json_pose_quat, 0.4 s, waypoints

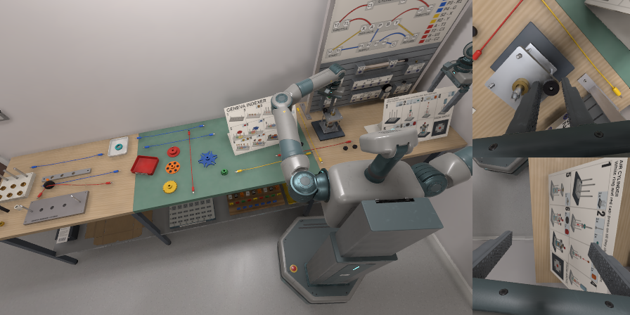R 484 -472 346, 0 0 -100, 100 0 0, 128. L 661 -24 156, 1 0 -100, 45 89 0, 35. Base. Camera -378 445 1192, 58 6 -82, -2 -100 -8
{"right": {"position": [0.484, -0.472, 0.346], "rotation": [0.002, -0.707, -0.707, 0.002], "gripper": 0.128}, "left": {"position": [0.661, -0.024, 0.156], "rotation": [0.003, 0.233, 0.973, -0.001], "gripper": 0.035}, "base": [0.000, 0.000, 0.000]}

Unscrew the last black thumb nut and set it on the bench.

{"left": {"position": [0.661, -0.025, 0.156], "rotation": [0.002, 0.235, 0.972, 0.000], "gripper": 0.000}}
